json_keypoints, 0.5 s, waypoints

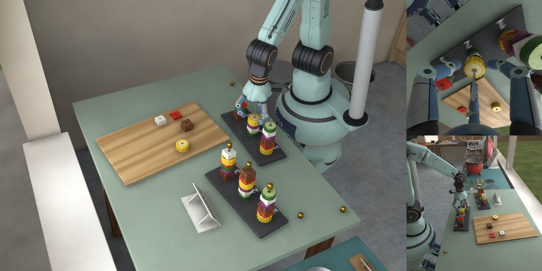R 272 116 103, -3 -2 -100, 87 50 -3, 57, tips 0 -36 147, 32 18 147, -31 18 147. Base. Camera 927 1045 1054, -32 -65 -69, -90 43 2
{"arm": {"points": [274.9, 118.8, 222.7, 238.4, 97.2, 104.1, 304.8, 135.4, 101.4], "thumb": [0.0, -36.4, 146.7], "index": [31.6, 18.2, 146.9], "middle": [-31.3, 18.1, 146.6]}, "base": [0.0, 0.0, 0.000]}

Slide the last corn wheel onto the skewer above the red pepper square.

{"arm": {"points": [367.2, 105.3, 227.0, 327.6, 82.0, 108.0, 402.3, 125.1, 106.0], "thumb": [0.0, -41.5, 146.3], "index": [35.8, 21.0, 146.7], "middle": [-35.4, 20.9, 146.4]}, "base": [0.2, 0.1, 0.000]}
